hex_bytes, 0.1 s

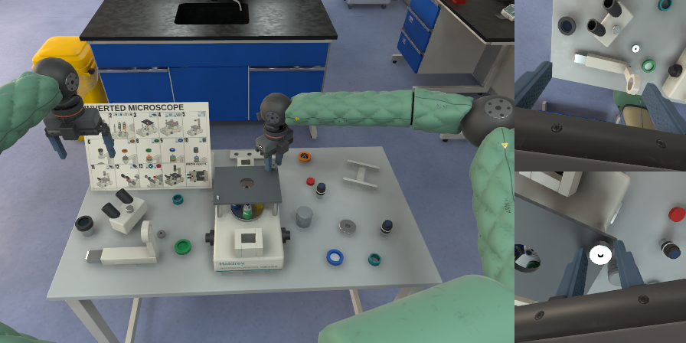R 63 776 809, 1 100 0, 75 -1 66, 33. L -417 611 671, 0 100 0, 100 0 6, 110. Camera 950, 1 71 71, 100 -2 0

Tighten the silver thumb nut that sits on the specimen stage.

7FE8008077EF7F457FB2B7FF7FF800800800800000
